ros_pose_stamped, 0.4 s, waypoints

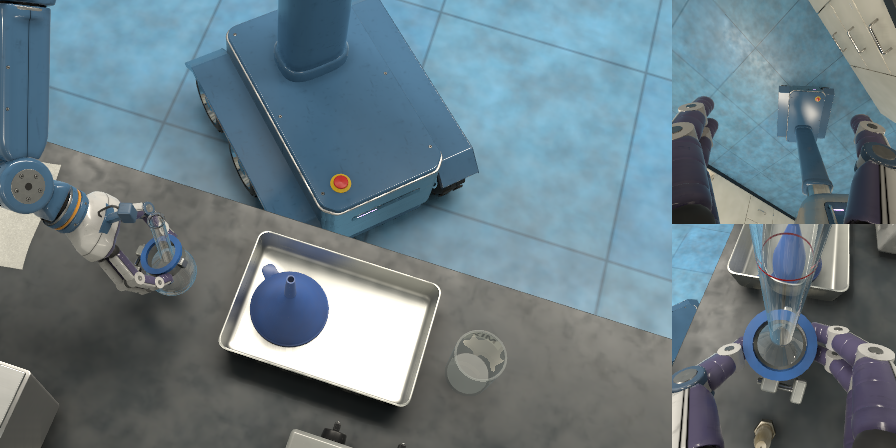R 499 -566 80, 43 55 -71, 83 -55 8, 51, tips 0 -38 145, 12 29 146, -12 30 147. L 547 225 391, 0 0 -100, 0 -100 0, 126, tips 0 75 145, 12 -74 147, -12 -74 147. Camera 1007 -639 1295, -34 24 -91, 46 89 6
right_pose: {position: {x: 0.4986, y: -0.5664, z: 0.0804}, orientation: {x: -0.807, y: -0.454, z: -0.348, w: 0.146}}
right_gripper: {position: 0.0506}
right_thumb: {thumb_x: 0.0000, thumb_y: -0.0379, thumb_z: 0.1453}
right_index: {index_x: 0.0115, index_y: 0.0291, index_z: 0.1463}
right_middle: {middle_x: -0.0115, middle_y: 0.0304, middle_z: 0.1467}
left_pose: {position: {x: 0.5474, y: 0.2247, z: 0.3910}, orientation: {x: -1.000, y: 0.000, z: 0.002, w: 0.000}}
left_gripper: {position: 0.1261}
left_thumb: {thumb_x: 0.0000, thumb_y: 0.0752, thumb_z: 0.1454}
left_index: {index_x: 0.0115, index_y: -0.0741, index_z: 0.1465}
left_middle: {middle_x: -0.0115, middle_y: -0.0741, middle_z: 0.1465}

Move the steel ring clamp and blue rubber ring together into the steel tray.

right_pose: {position: {x: 0.5019, y: -0.5619, z: 0.2413}, orientation: {x: -0.830, y: -0.520, z: -0.180, w: 0.089}}
right_gripper: {position: 0.0360}
right_thumb: {thumb_x: 0.0000, thumb_y: -0.0244, thumb_z: 0.1433}
right_index: {index_x: 0.0115, index_y: 0.0194, index_z: 0.1444}
right_middle: {middle_x: -0.0115, middle_y: 0.0189, middle_z: 0.1445}
left_pose: {position: {x: 0.5471, y: 0.2251, z: 0.3911}, orientation: {x: -1.000, y: 0.000, z: 0.001, w: 0.000}}
